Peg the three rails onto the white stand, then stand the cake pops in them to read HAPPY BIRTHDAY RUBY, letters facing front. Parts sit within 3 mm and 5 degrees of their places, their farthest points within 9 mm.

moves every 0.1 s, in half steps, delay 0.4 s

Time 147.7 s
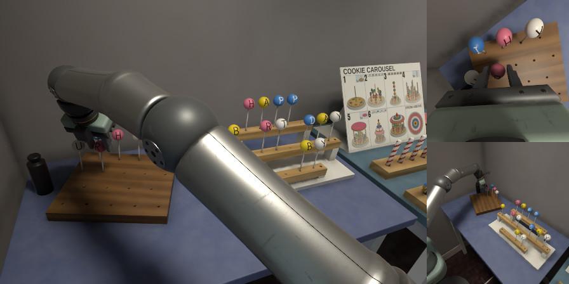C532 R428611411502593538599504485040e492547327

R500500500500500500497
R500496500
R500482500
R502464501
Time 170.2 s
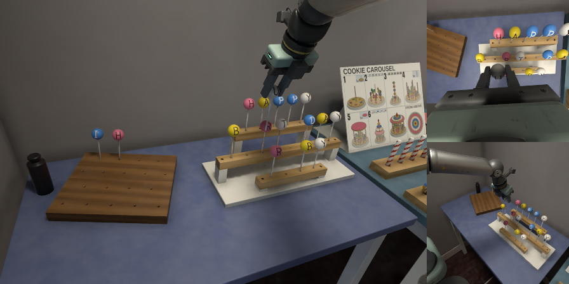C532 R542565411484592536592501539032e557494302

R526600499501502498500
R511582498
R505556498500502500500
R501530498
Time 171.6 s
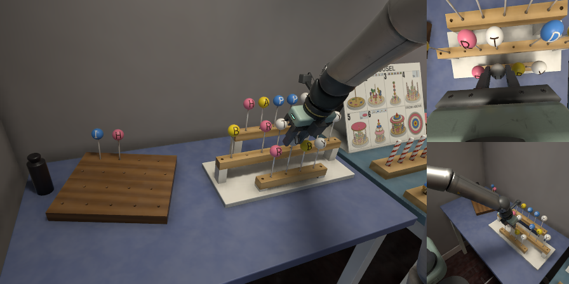C532 R560599412486592536593500536032e561498314

R500524500
R500516500
R500506500
hold
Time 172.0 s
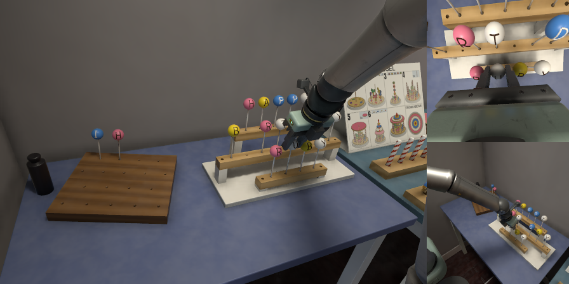C532 R560603412486592536593500536032e561499315

hold
hold
hold
R500504500500500500506
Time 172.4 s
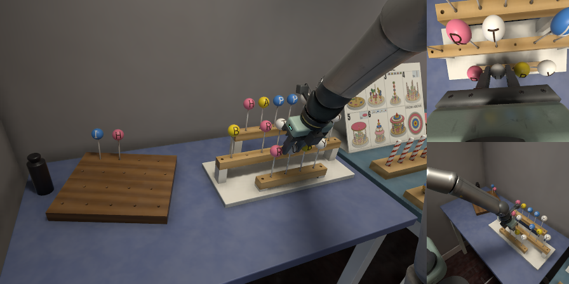C532 R560606412486592537593500536032e562500317

hold
R500502500
R501480496
R503456493
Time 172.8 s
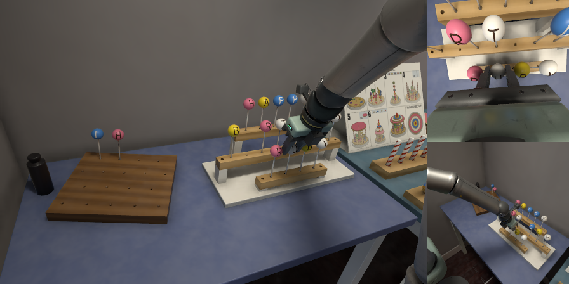C532 R560606412486592537593500536032e562500317

R498440489
R489436489
R464440493
R436446494
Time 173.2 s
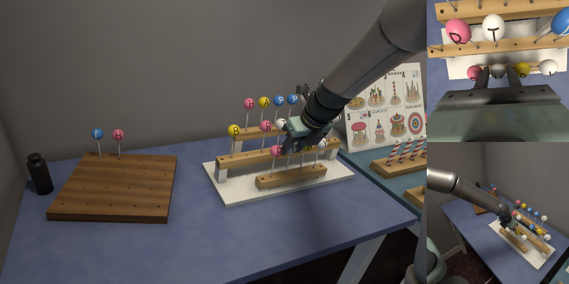C532 R560605412486592537593500536038e562499316

R413458496
R401468500499500502500
R395478504
R395488506
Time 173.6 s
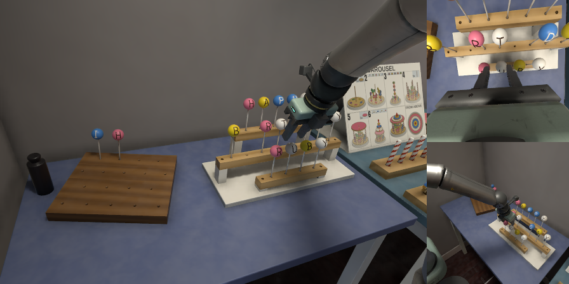C532 R557591409486592537593500536038e560496308

R395494506499500502500
R395498506
R395502506499498502500
R394502508501498503507
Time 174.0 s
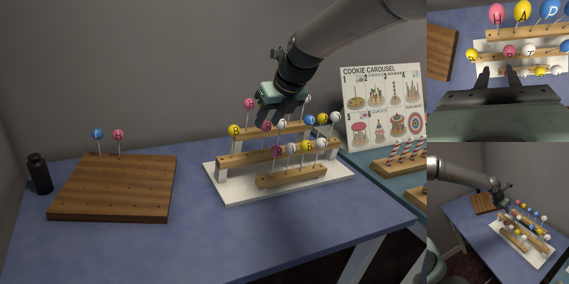C532 R536584409486592537593500536038e555495305

R396504509501500503500
R394506508
R393508510499500502500
R395508511
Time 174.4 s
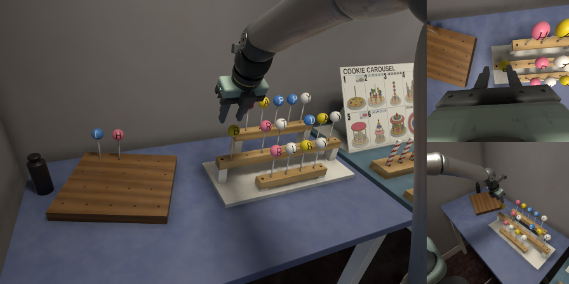C532 R513583411485592536593501536038e547497309

R397510511499500502500
R394512513
R395514515501498503500
R395514515
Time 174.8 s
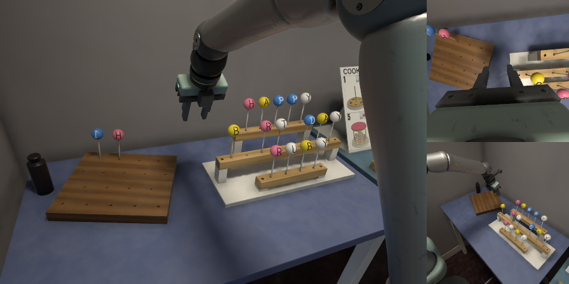C532 R489584413484592536593503536045e537502314

R399518517501500503500
R400524519
R410534521499500502500
R424544524
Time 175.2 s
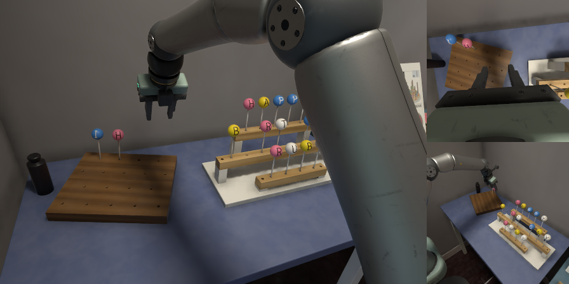C532 R466587416483592536593504536045e524511321

R450546524501500503500
R476544518
R492526510
R498510506
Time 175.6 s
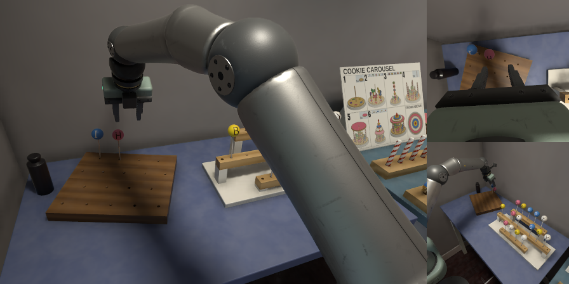C532 R444592420482592535593505536045e511526329

hold
hold
R498516506
R494530510
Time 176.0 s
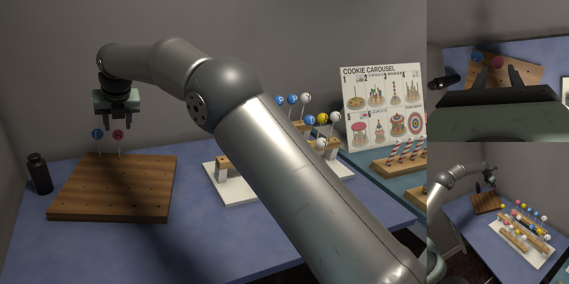C532 R437601423481592536593505536045e505536333

R492538514
R492534514500500500497
R493530512500500500496
R494524510
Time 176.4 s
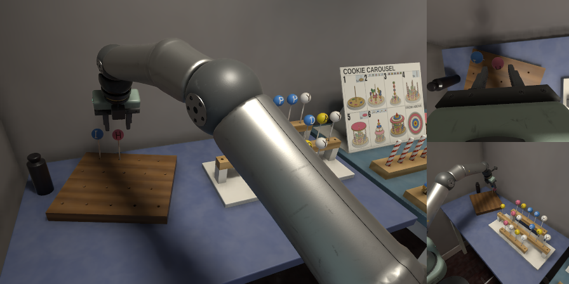C532 R437602424481591536593505536045e505537334

R499514504500500500497
hold
R500500500500500500497
hold
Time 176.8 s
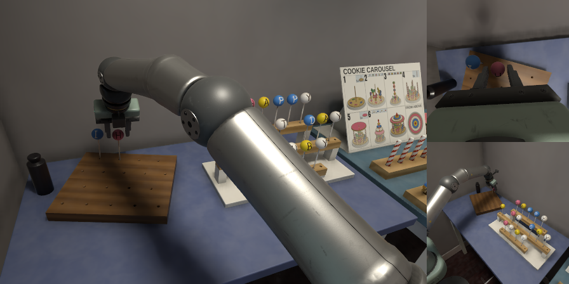C532 R435610427481592535593505536041e503544337

R500500500500500500497
hold
R500496500
R500482500
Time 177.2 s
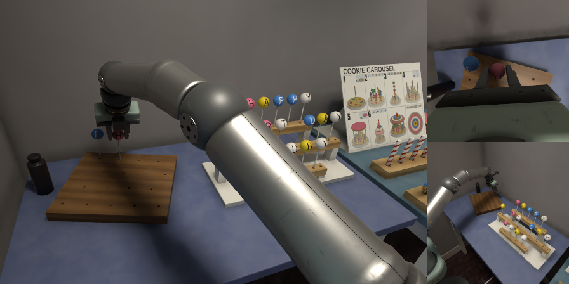C532 R435612428481592535593505536035e503545338

R502462501
R508442501
R520430504
R546428503
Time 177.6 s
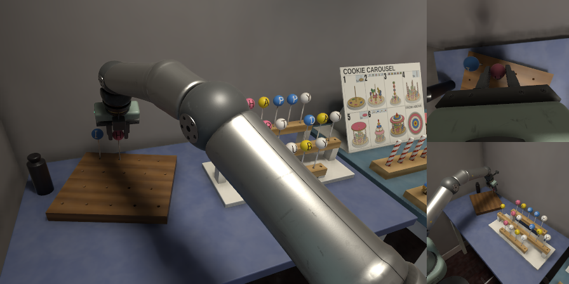C532 R435611428481592535593505536033e503545338

R571432504
R590442505
R598454506
R602460503501500498500
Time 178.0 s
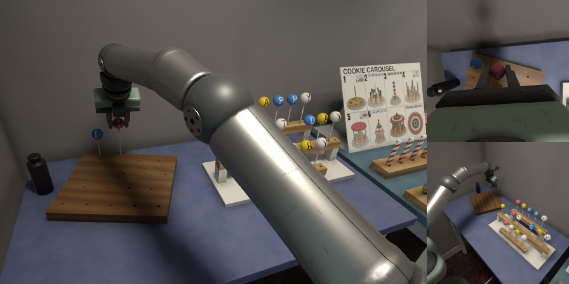C532 R437600428481591536593505536033e505542337

R603464499e551442473
R603464495499500497500e551448473
R603464495
R604464491
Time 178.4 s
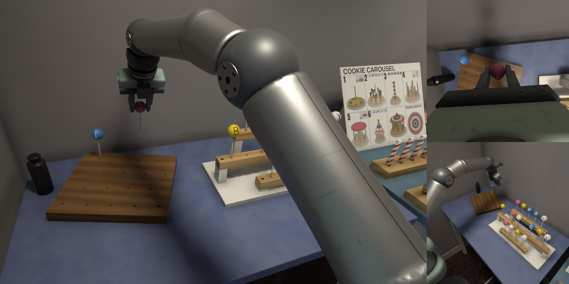C532 R456587429481591536593505536033e517525333

R601466488
R601464488499502497500
R602464486
R603466484501500498500
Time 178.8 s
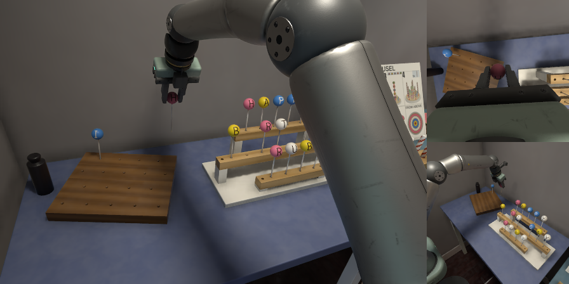C532 R478579429482592536593504536033e529513327

R602466486501500498500
R603466489
R604468491499500497500
R607472495
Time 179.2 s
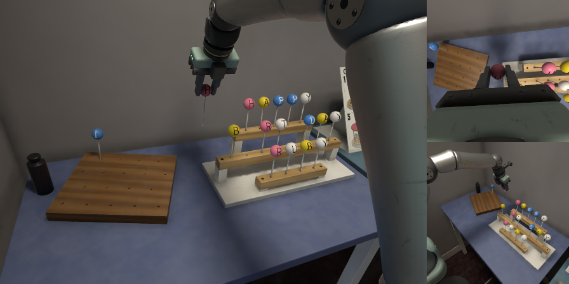C532 R501571426483592536593503536033e541504320

R604476502
R605480511
R603488521
R597504531499502497500
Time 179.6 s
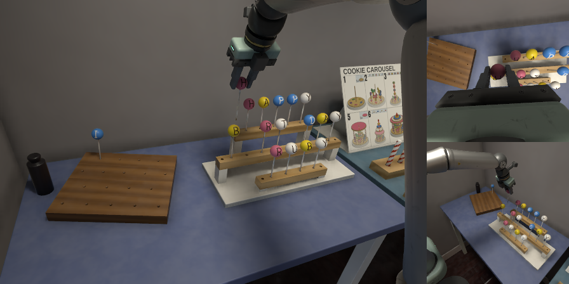C532 R524564423484592536593502536033e551499314

R585522535
R569548531501500498500
R553572525
R534592513
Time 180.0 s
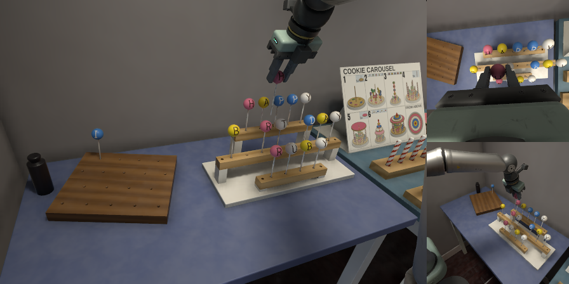C532 R547559425484592536593502536033e558498314

R519600505
R510582502
R504558500
R501528498
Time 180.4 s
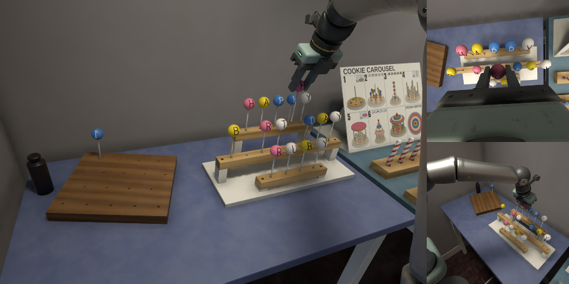C532 R563569432485592536593501536033e562502322

R500510500
hold
hold
hold
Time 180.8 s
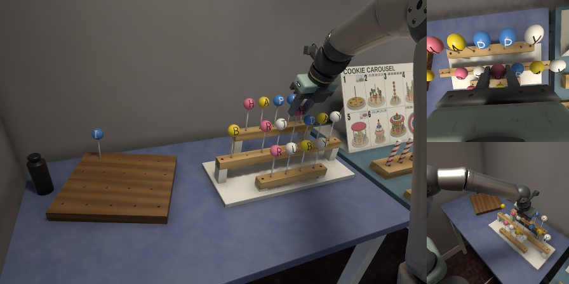C532 R566587432486592536593501536033e564505326

R499506497501500498500
R499514497501500496500
R498518499
R500520500
R500524500
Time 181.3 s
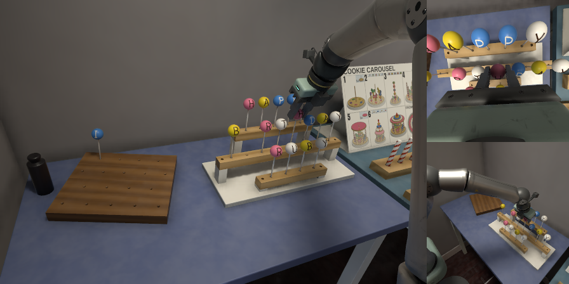C532 R566589432486592536593501536033e564505326

R500524500
R500516500
hold
hold
